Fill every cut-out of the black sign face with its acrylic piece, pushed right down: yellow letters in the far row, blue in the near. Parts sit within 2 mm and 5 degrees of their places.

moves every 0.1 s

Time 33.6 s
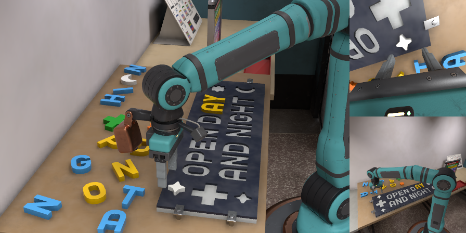C528 R493668481500600500466500406066

R433495501500539500500
R428500502500542500500
R427505502500543501500
R431512502501540501500
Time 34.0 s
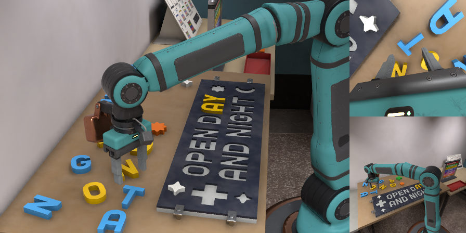C528 R470667481501600500428500431066

R439517501501536501500
R453518501500528501500
R468515501500519501500
R483509501500510501500
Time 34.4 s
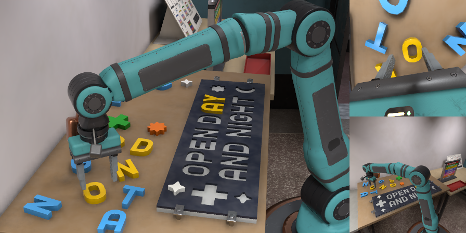C528 R453673482500600500409500460066

hold
hold
hold
hold
R501503501
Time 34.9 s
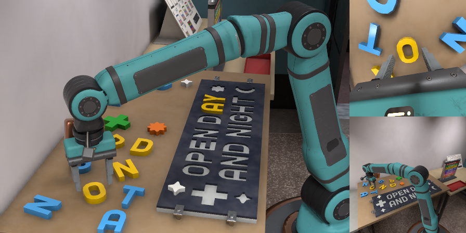C528 R451674482500600500407500463066

R501508501
R501512501
R501512501
R501509501
